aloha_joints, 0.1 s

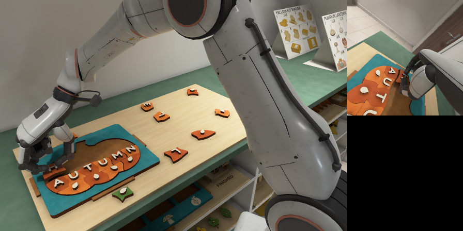R joints 10 29 91 27 69 -120, 669 38 845, 0 4 -100, 41 91 4, 5, tips 25 48 155, 26 84 156, 9 64 89, -14 61 80, -31 59 72. Torso joints 397. Base. Camera 110 336 1313, 43 -75 -50, -87 -49 -3
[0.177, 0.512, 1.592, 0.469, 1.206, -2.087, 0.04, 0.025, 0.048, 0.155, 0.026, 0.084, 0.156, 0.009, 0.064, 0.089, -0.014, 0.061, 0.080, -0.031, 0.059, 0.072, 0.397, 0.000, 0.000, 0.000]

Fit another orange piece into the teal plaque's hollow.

[0.175, 0.520, 1.589, 0.462, 1.198, -2.074, 0.00, 0.026, 0.054, 0.152, 0.027, 0.079, 0.154, 0.009, 0.064, 0.089, -0.014, 0.060, 0.080, -0.031, 0.059, 0.072, 0.397, 0.000, 0.000, 0.000]
